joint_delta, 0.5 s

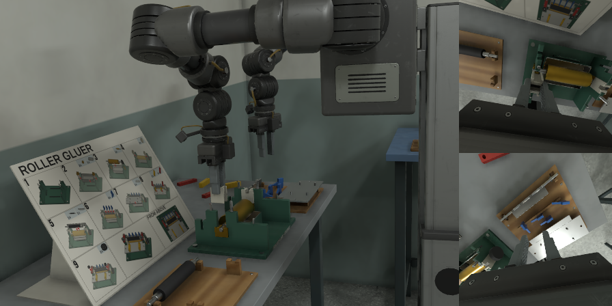R joints 96 61 -123 121 -64 -11 -5, 389 -402 161, 0 0 -100, -47 -88 0, 29. L joints 91 -1 -113 104 -67 -4 8, 415 15 165, 0 0 -100, -11 -99 0, 20. Torso joints 861. Base. Camera -8 1212 527, 30 -93 -21, -95 -29 -7

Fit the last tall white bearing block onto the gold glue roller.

L480494491484507484502489 B500500500
